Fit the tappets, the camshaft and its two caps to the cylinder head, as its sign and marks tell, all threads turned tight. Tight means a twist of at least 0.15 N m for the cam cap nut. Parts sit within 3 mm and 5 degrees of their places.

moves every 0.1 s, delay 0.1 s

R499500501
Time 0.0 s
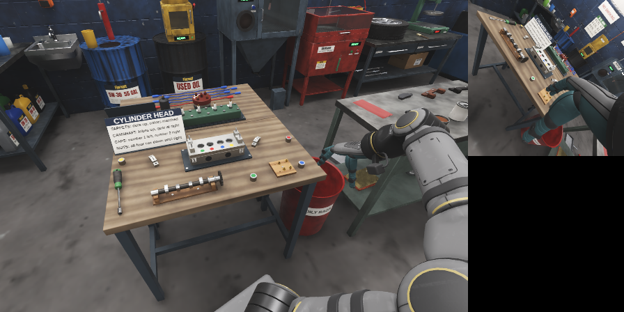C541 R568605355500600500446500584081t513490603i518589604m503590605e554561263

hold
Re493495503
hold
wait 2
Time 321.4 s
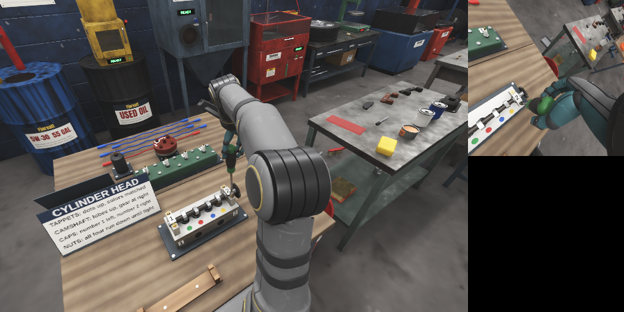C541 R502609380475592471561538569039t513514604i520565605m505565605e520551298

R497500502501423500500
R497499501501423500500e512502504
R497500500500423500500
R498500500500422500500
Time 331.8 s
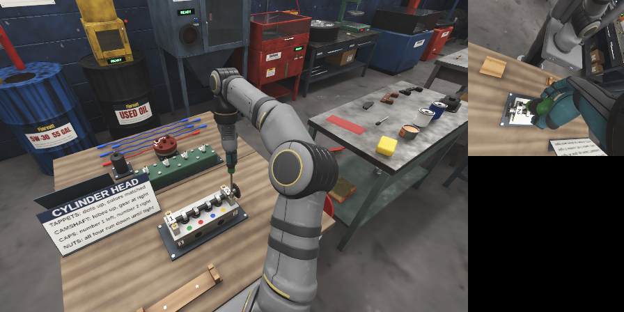C541 R496610380499593538501538407034t513516605i520563606m506563606e526564317

R498499501500546500500t501506499i499498499m500498499
R497500502500560500500t501512498i499496499m499496498
R497500502500570500500t502517496i499494498m499494497
R497500503500575500500
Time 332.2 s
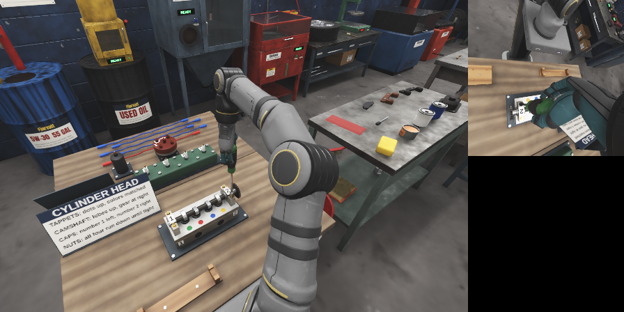C541 R496610380514593535465538414032t513517605i520561605m506561605e526563316

R497499503500577500500i499492498m500492497
R498499504500577500500t501515497m500491498
R499499504500577500500i499491499
R500499504501577500500
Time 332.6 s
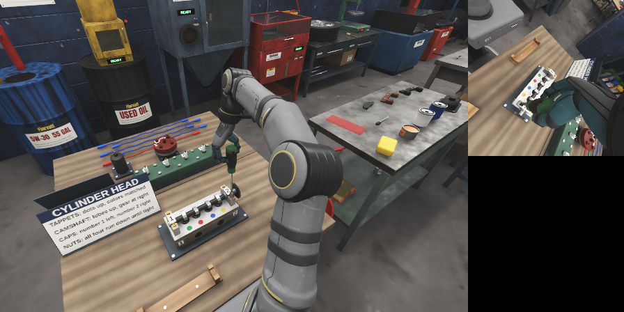C541 R496610381535592514414538465030t513518604i520561605m505561605e525560312

R501500504501578500500
R502500504501578500500
R503500503500578501500
R503500503500577500500
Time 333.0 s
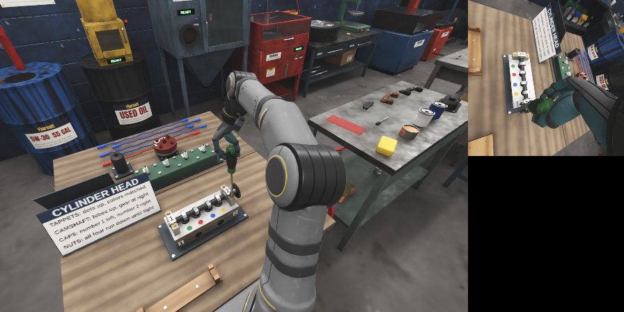C541 R496610381535592484417538540030t513518605i520560606m505561605e522555305

R503500502500577500500
R503500502500577500500
R504500501500578500500
R504500500500578500500e494498495
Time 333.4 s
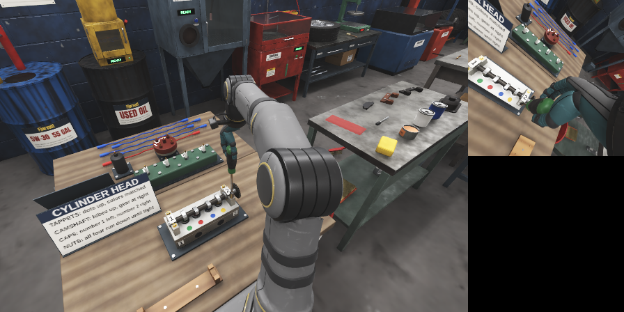C541 R496610381512592464472538588030t513518605i520560606m505561605e518553299

R504500500500578500500
R503500499500578500500
R503500499500578499500
R502500498500578499500
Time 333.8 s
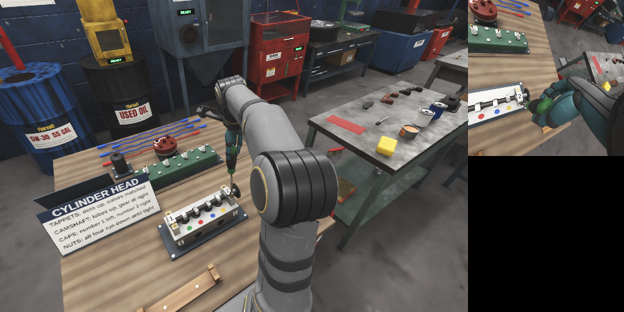C541 R502609380482592467545538581030t513518605i520560606m505561605e522551297

R502500498500578500500
R501500497500577500500
R500500496500577500500t500515496i499492498
R500500496500577500500
